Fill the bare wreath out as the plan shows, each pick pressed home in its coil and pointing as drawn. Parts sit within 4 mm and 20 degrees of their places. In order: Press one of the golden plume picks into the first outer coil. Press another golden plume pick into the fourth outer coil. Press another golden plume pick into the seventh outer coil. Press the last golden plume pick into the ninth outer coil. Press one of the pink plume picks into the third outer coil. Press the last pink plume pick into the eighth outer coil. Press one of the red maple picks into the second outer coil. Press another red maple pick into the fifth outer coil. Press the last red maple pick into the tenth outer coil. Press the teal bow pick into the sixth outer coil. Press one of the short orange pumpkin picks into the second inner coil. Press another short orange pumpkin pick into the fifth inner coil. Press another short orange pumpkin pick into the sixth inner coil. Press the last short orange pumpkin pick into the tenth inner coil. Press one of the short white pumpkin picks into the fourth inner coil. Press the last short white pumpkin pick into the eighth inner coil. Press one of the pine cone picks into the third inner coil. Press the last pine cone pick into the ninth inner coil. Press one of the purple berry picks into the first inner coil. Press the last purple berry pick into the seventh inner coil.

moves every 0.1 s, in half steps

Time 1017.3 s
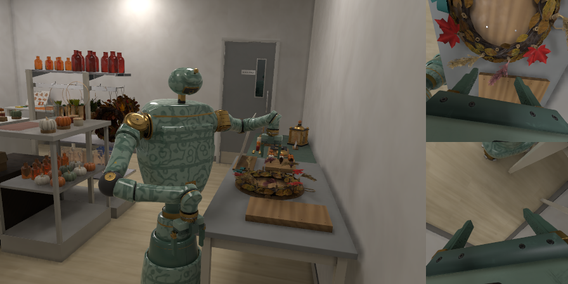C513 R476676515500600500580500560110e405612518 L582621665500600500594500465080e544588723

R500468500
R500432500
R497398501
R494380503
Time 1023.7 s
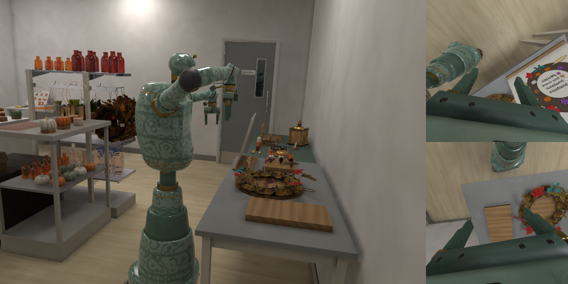C513 R518564628500600500512500599110e472517570 L501601812501600500590500544080e432563826

B520528524
B524532528
B526536531
B528539535
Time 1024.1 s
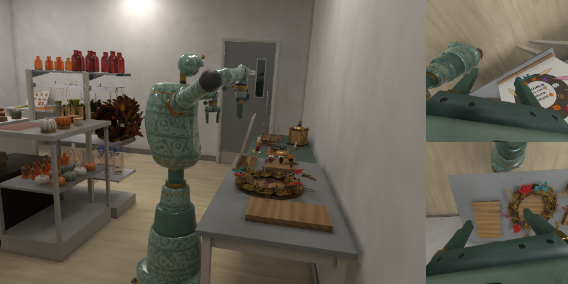C513 R535564647500600500504500600110e493517585 L503601829500600500586500552080e432563837

B530542537
B532545539
B534548541
B535549543
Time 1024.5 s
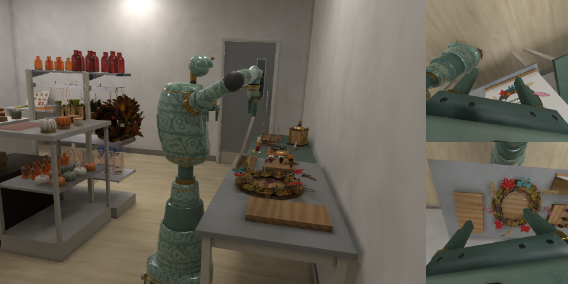C513 R555564677500600500492500600110e519517609 L502601853501600500579500561080e431563852

B536550544
B536551544
B536552545
B536552545
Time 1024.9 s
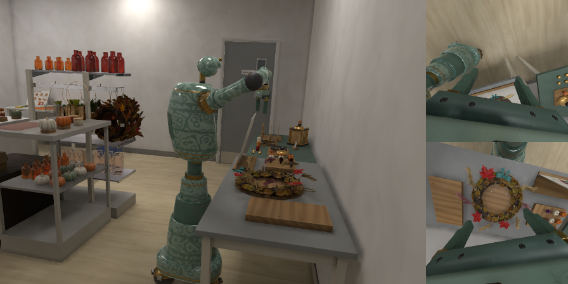C513 R574564712500600500479500598110e547517640 L498601880500600500570500571080e428563870

B535551544
B535549543
B534547541
B532545539
